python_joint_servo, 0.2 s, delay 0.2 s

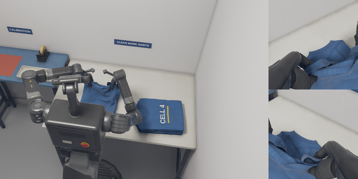R joints 39 13 -26 98 31 -100 40, 496 -83 948, -26 27 -93, 96 1 -27, 0, tips 15 36 126, 21 51 126, 6 51 127, -13 48 122, -27 49 109. L joints 79 36 -89 99 65 -65 75, 491 74 949, -26 -28 -93, -96 -1 27, 0, tips 14 -44 122, 24 -54 126, 4 -54 125, -13 -49 122, -28 -51 109. Torso joints 350. Base. Camera -767 -375 2444, 65 6 -76, 14 -99 4
right.servo_j([0.683, 0.224, -0.458, 1.710, 0.536, -1.746, 0.707])
right.gripper.move(0.000)
right.move_thumb(0.015, 0.036, 0.126)
right.move_index(0.021, 0.051, 0.126)
right.move_middle(0.006, 0.051, 0.127)
right.move_ring(-0.013, 0.048, 0.122)
right.move_little(-0.027, 0.049, 0.109)
left.servo_j([1.385, 0.631, -1.546, 1.727, 1.139, -1.140, 1.300])
left.gripper.move(0.000)
left.move_thumb(0.014, -0.044, 0.122)
left.move_index(0.024, -0.054, 0.126)
left.move_middle(0.004, -0.054, 0.125)
left.move_ring(-0.013, -0.049, 0.122)
left.move_little(-0.028, -0.051, 0.109)
torso.move(0.350)
base.move(0.000, 0.000, 0.000)

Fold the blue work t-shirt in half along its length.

right.servo_j([0.767, 0.219, -0.517, 1.484, 0.627, -1.706, 0.695])
right.move_thumb(0.019, 0.072, 0.109)
right.move_index(0.019, 0.031, 0.117)
right.move_middle(0.005, 0.040, 0.121)
right.move_little(-0.028, 0.050, 0.109)
left.servo_j([1.353, 0.552, -1.543, 1.511, 1.284, -1.143, 1.143])
left.move_thumb(0.018, -0.069, 0.110)
left.move_index(0.020, -0.038, 0.118)
left.move_middle(0.005, -0.046, 0.121)
left.move_ring(-0.013, -0.050, 0.122)
left.move_little(-0.028, -0.050, 0.109)
